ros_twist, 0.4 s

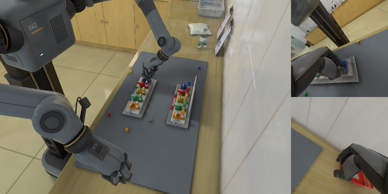R 612 -352 250, 1 1 -100, 100 3 1, 28, tips 17 24 123, 25 68 125, 6 69 124, -13 40 67. L 452 275 74, 0 -1 -100, 87 50 0, 3, tips 22 -38 123, 25 -59 125, 6 -56 124, -14 -43 56. Base. Camera 787 -545 755, -29 66 -69, 92 40 0

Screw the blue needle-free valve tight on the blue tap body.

right_twist: {linear: {x: 0.000, y: 0.000, z: 0.000}, angular: {x: 0.00, y: 0.00, z: 0.00}}
right_gripper: {position: 0.028}
right_thumb: {thumb_x: 0.000, thumb_y: 0.000, thumb_z: 0.000}
right_index: {index_x: 0.000, index_y: 0.000, index_z: 0.000}
right_middle: {middle_x: 0.000, middle_y: 0.000, middle_z: 0.000}
right_ring: {ring_x: 0.000, ring_y: 0.000, ring_z: 0.000}
left_twist: {linear: {x: -0.001, y: 0.001, z: 0.000}, angular: {x: 0.00, y: 0.00, z: 0.00}}
left_gripper: {position: 0.005}
left_thumb: {thumb_x: 0.017, thumb_y: 0.062, thumb_z: 0.027}
left_index: {index_x: 0.003, index_y: -0.048, index_z: 0.017}
left_middle: {middle_x: 0.000, middle_y: -0.029, middle_z: 0.015}
left_ring: {ring_x: 0.000, ring_y: 0.000, ring_z: 0.000}
cmd_vel: {linear: {x: 0.000, y: 0.000}, angular: {z: 0.000}}
